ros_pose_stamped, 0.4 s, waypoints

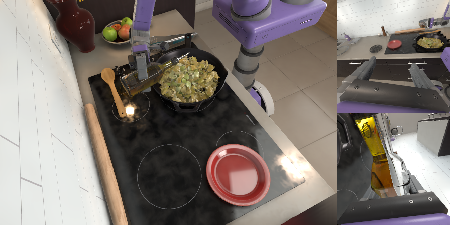R 204 -652 172, 96 -27 -9, 9 -2 100, 61. L 434 78 322, 18 -91 -38, -94 -5 -33, 94. Camera 656 -731 670, -52 17 -84, 40 91 -7
right_pose: {position: {x: 0.2038, y: -0.6520, z: 0.1724}, orientation: {x: 0.588, y: 0.446, z: 0.405, w: 0.540}}
right_gripper: {position: 0.0608}
left_pose: {position: {x: 0.4338, y: 0.0781, z: 0.3225}, orientation: {x: 0.536, y: -0.636, z: 0.487, w: 0.267}}
left_gripper: {position: 0.0940}

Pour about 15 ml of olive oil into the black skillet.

right_pose: {position: {x: 0.2009, y: -0.6508, z: 0.1797}, orientation: {x: 0.503, y: 0.484, z: 0.356, w: 0.621}}
right_gripper: {position: 0.0512}
left_pose: {position: {x: 0.4337, y: 0.0786, z: 0.3225}, orientation: {x: 0.535, y: -0.636, z: 0.488, w: 0.267}}
